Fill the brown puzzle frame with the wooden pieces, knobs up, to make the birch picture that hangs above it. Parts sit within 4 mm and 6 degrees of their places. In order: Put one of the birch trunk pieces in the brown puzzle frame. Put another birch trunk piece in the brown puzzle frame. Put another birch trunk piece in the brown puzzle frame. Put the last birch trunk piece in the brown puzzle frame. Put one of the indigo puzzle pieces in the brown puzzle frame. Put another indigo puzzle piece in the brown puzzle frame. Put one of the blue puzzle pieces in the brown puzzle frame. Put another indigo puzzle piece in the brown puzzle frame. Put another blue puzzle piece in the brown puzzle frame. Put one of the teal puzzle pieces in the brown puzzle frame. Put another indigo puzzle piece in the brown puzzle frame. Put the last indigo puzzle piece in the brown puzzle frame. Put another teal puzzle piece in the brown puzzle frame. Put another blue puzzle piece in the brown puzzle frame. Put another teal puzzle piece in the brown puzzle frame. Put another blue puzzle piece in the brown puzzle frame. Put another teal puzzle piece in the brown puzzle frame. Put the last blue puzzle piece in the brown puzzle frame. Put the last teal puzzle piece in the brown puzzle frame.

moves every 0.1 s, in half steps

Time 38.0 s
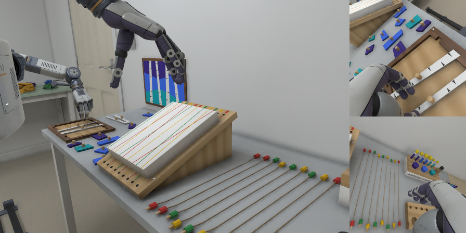C517 R486524376500600500597500525096t515488623i521606624m504606625r487607622l472604602e398485318 L381593579500600502435498576027t515474625i524433625m506432626r490459566l479461559e298514568

L601500569498438499500
L603500567500436500500
L605500568500436500500
L605500568501436498500
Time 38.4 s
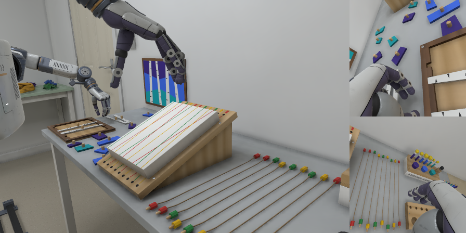C517 R486524376500600500597500525096t515488623i521606624m504606625r487607622l472604602e398484318 L401593592499600500409499542026t515474625i524433625m506432626r490459566l478461560e309516575

L604500570501436498500
L599502566501438498500
L577508551501452498500
L552514534501468496500
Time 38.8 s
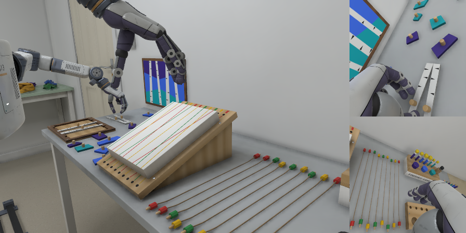C517 R486524376500600500597500525096t515488623i521606624m504606625r487607622l472604602e398484318 L419594603499600499400499506026t515474625i524433625m506432626r490459566l478461560e321519581

L525512518501484498500
hold
hold
L500500500503500499500
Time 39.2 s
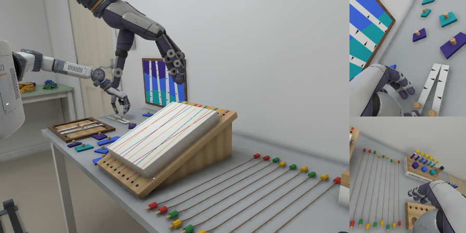C517 R486524376500600500597500525096t515488623i521606624m504606625r487607622l472604602e398485318 L421595604500600499400500502026t515474625i524433625m506432626r490459566l478461560e324520581

hold
hold
L498516499t500494500i500505500m500506500
L498528499
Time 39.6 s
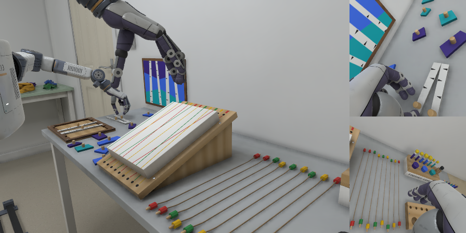C517 R486524376500600500597500525096t515488623i521606624m504606625r487607622l472604602e398485318 L420597604500600500400500502022t515471625i524435625m506435626r490459566l478461560e324520581

L500532500t500494500i500505500m500506500
L499524502t500497499i499501500m500502499
L499514502t500497499i500501500m500502499r500500499l501500499
Lt500499500i500502500r500501500l501500500
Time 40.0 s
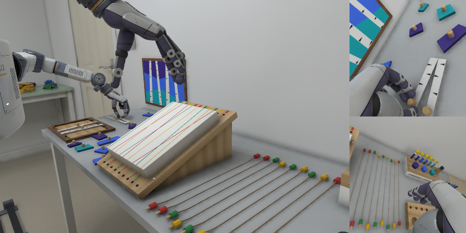C517 R486524376500600500597500525096t515488623i521606624m504606625r487607622l472604602e398485318 L420601605500600500400500502013t515466624i524438625m506439625r490459566l479461559e325521582

hold
Lt500501500r500500501
hold
Lt500495500i500505500m500504500
Lt500496500
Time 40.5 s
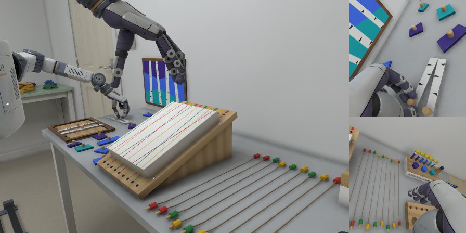C517 R486524376500600500597500525096t515488623i521606624m504606625r487607622l472604602e398485318 L421601605500600500400500502009t515465624i524442626m506441625r490460566l479461560e325521582

Lt500496500i500506500m500504500
Lt500500499i500501500m500504500
Lm500505500
Lt500497499i499503499m501500500r500500499
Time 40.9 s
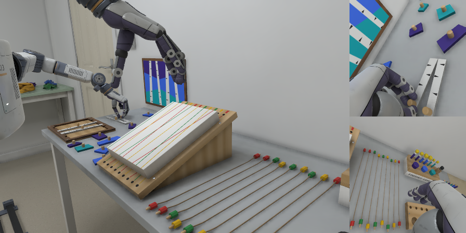C517 R486524376500600500597500525096t515488623i521606624m504606625r487607622l472604602e398485318 L421601605500600500400500502006t515465624i524444626m506445626r490460566l479461560e325521582

L500488500r500500498l500500499
L500466500m500498499
L500452500i500502499r500500498l500500498
L500454500
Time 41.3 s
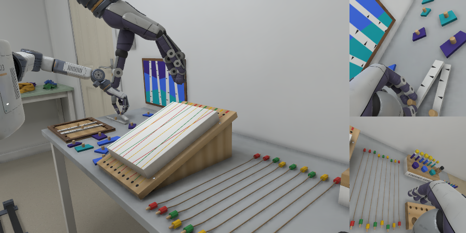C517 R486524376500600500597500525096t515488623i521606624m504606625r487607622l472604602e398485318 L420594605500600500400500502006t514464624i524444626m506443625r490460564l479461558e324520581

L500468500m500501500
L501484498
hold
L500500500
hold
